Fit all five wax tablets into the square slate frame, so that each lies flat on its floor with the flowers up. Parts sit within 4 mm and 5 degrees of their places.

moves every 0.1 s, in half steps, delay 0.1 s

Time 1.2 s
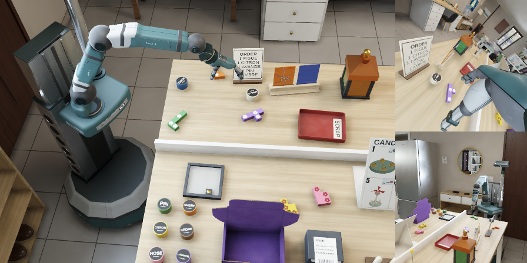C554 R511837567500600500600500498096t515488623i521606624m504606625e394775566

hold
Rm500498500
Ri498500500m500481499
Ri496500500m500456485
Ri495500500m501445462
Rm502458456
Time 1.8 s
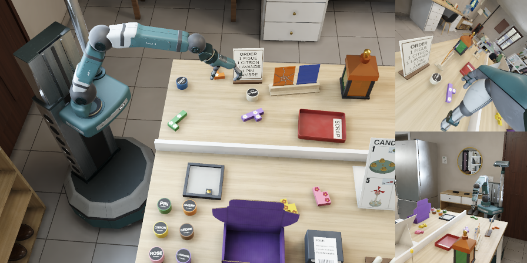C554 R511837567500600500600500498081t515488623i518606624m504562610e394775566

Ri498500500m502481468
Rm501495486
Rm501499493
Rt500501500i499499500m500500495
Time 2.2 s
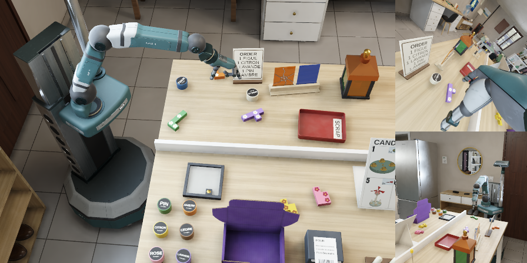C554 R511837567500600500600500498072t515488623i516605624m506544578e394775566

R491500487499502494500t500511501i499489501m500500497
R480500465499506485500t500514501
R464498442498510470500t500515501i500486501
R454500427497514459500t500506501i500496501
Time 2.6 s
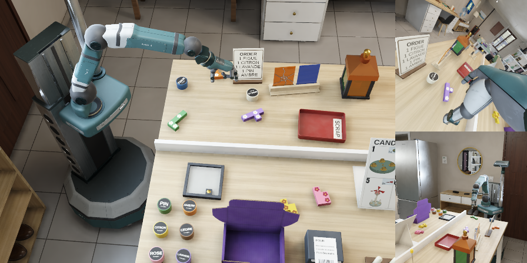C554 R508837561511599499599489494052t515501624i515593625m506544575e386772564

R448502419494516449500t500511501i501487501m500500498
R449504416493518445500t500505500i500496500m500500499
R449504416492518444500t500501499i500499499m500500501
R448506414490518445500i500502499m500500501
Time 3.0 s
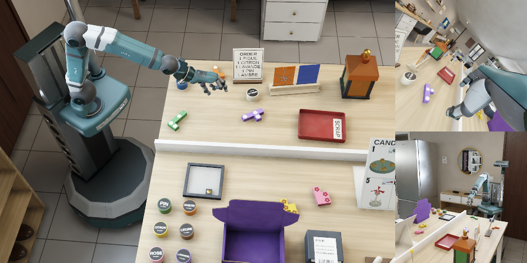C554 R498837544546588492587453484041t515508625i515586626m506544574e370767564

R445506409488520450500t500512499i501486499m500500499
R446506402488522459500t500502500i500497500m500500499
R445504396490524471500t500499500i500502500m500500501
R444502389493526486500m500500501
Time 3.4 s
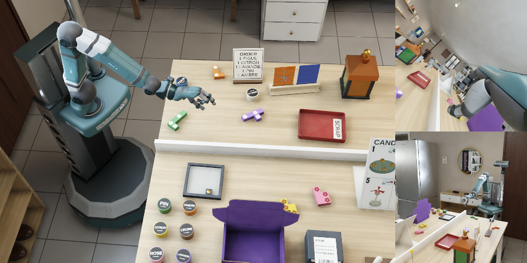C554 R488837525568570477566429477037t515511624i515582625m506544574e366767562

R445498387497526499500t500497500
R449496385504526512500
R451496390508526516500
R457498401508522516500
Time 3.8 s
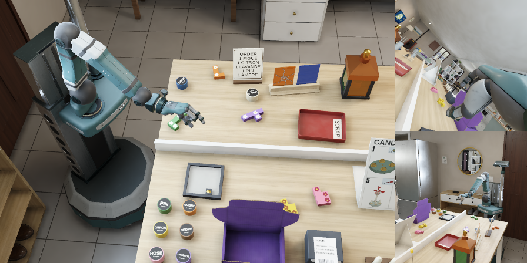C554 R478837505562572468564431466041t515508624i515585625m506544574e364766562

R463498418507518514500
R472496436505514511500
R481498458504510507500
R489498479
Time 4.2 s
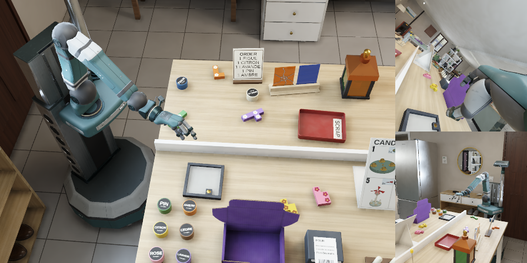C554 R471837491551578465564438456041t515508624i515585625m506544574e362766561

hold
hold
hold
hold
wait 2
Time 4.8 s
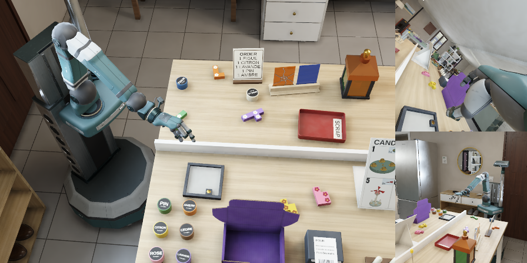C554 R470837489550579464564439455041t515508624i515585625m506544574e362766561

R500496500
R500490500e500490500
R500482500e502480499
R500476500e502472499
R500470500e502468499
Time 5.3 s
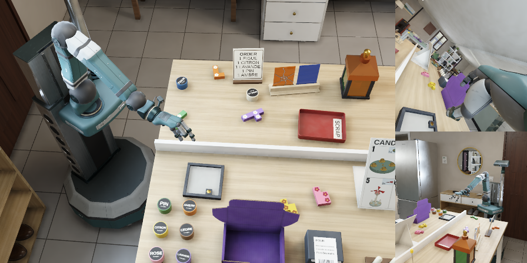C554 R470835489550579464564438455041t515508624i515585625m506544574e362764561

R500464500e502462499
R500456500e500458500
R500452500e498456501
R500444500e495456503
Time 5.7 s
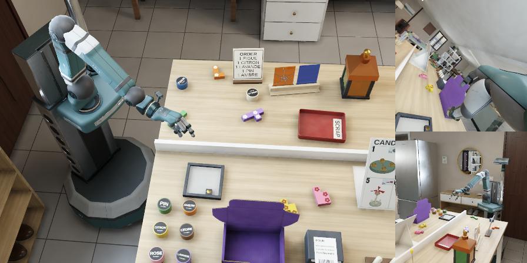C554 R470826489550579464564439455041t515508624i515585625m506544574e362755561

R500448500e496456502
R500452500e498456501
R500458500e502456499
R500458500e502456499
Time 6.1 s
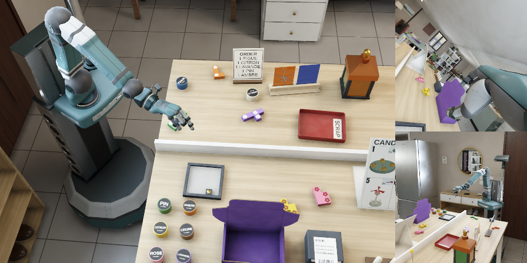C554 R470815489550579464564439455041t515508624i515585625m506544574e361745562

R500458500e502456499
R500456500e500456500
R500454500e500456500
R500456500e500456500
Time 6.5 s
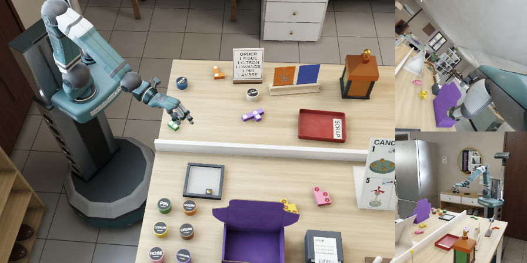C554 R470806489550579464565439455041t515508624i515585625m506544574e361736562

R500456500e500456500
R500458500e502456499
R500456500e500456500
R500456500e500456500
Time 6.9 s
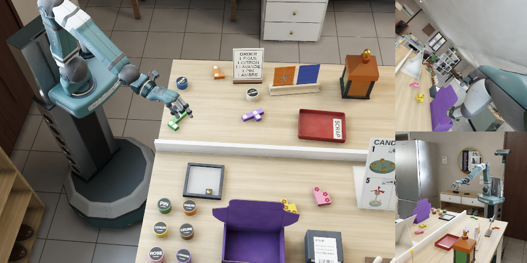C554 R470798489550579464564439455041t515508624i515585625m506544574e362729562

R500456500e500456500
R500454500e500456500
R500456500e500456500
R500458500e500456500
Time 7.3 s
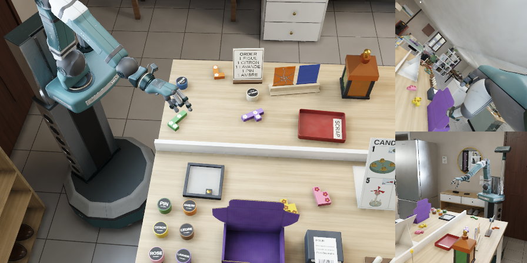C554 R470789489550579464565439455041t515508624i515585625m506544574e361720562

R500458500e502456499
R500454500e500456500
R500456500e500456500
R500458500e502456499
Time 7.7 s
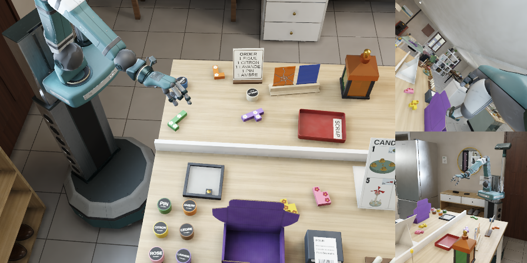C554 R470780489550579464565439455041t515508624i515585625m506544574e362711562

R500458500e502456499
R500454500e500456500
R500456500e500456500
R500456500e500456500
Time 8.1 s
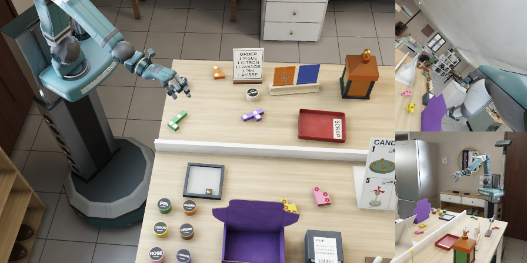C554 R470770489550579464565439455041t515508624i515585625m506544574e362700562

R500456500e500456500
R500456500e500456500
R500454500e500456500
R500456500e500456500
